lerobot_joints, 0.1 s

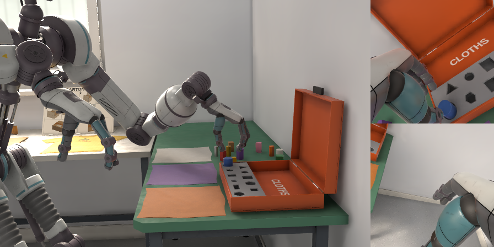R joints 86 81 -68 141 50 -71 64, 538 -298 223, 0 0 -100, 100 1 0, 119, tips 21 -14 152, 30 130 154, 6 130 155. L joints 43 34 -14 118 15 -97 43, 690 316 114, 0 1 -100, -93 -37 -1, 39, tips 22 -28 154, 30 -88 155, 5 -88 155. Torso joints 468. Camera 1138 -1027 461, -41 89 -18, 91 42 -4
{"right_j1.pos": 86.4, "right_j2.pos": 81.1, "right_j3.pos": -68.3, "right_j4.pos": 140.8, "right_j5.pos": 50.2, "right_j6.pos": -71.3, "right_j7.pos": 64.1, "right_grip.pos": 100, "right_thumb_x.pos": 21.3, "right_thumb_y.pos": -13.6, "right_thumb_z.pos": 151.9, "right_index_x.pos": 29.9, "right_index_y.pos": 129.6, "right_index_z.pos": 153.6, "right_middle_x.pos": 5.8, "right_middle_y.pos": 130.3, "right_middle_z.pos": 154.5, "left_j1.pos": 43.5, "left_j2.pos": 34.1, "left_j3.pos": -14.4, "left_j4.pos": 117.5, "left_j5.pos": 15.0, "left_j6.pos": -96.5, "left_j7.pos": 43.2, "left_grip.pos": 33, "left_thumb_x.pos": 21.6, "left_thumb_y.pos": -28.2, "left_thumb_z.pos": 153.7, "left_index_x.pos": 29.7, "left_index_y.pos": -87.5, "left_index_z.pos": 155.1, "left_middle_x.pos": 5.4, "left_middle_y.pos": -88.2, "left_middle_z.pos": 155.0, "t1.pos": 468.3}

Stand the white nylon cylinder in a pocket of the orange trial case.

{"right_j1.pos": 86.4, "right_j2.pos": 81.1, "right_j3.pos": -68.3, "right_j4.pos": 140.8, "right_j5.pos": 50.2, "right_j6.pos": -71.3, "right_j7.pos": 64.1, "right_grip.pos": 100, "right_thumb_x.pos": 21.2, "right_thumb_y.pos": -13.5, "right_thumb_z.pos": 151.9, "right_index_x.pos": 30.0, "right_index_y.pos": 129.5, "right_index_z.pos": 153.6, "right_middle_x.pos": 5.7, "right_middle_y.pos": 130.2, "right_middle_z.pos": 154.5, "left_j1.pos": 43.0, "left_j2.pos": 37.6, "left_j3.pos": -12.5, "left_j4.pos": 116.4, "left_j5.pos": 21.3, "left_j6.pos": -91.0, "left_j7.pos": 35.8, "left_grip.pos": 33, "left_thumb_x.pos": 21.8, "left_thumb_y.pos": -28.3, "left_thumb_z.pos": 153.8, "left_index_x.pos": 29.7, "left_index_y.pos": -88.1, "left_index_z.pos": 155.1, "left_middle_x.pos": 5.5, "left_middle_y.pos": -87.9, "left_middle_z.pos": 154.9, "t1.pos": 468.2}
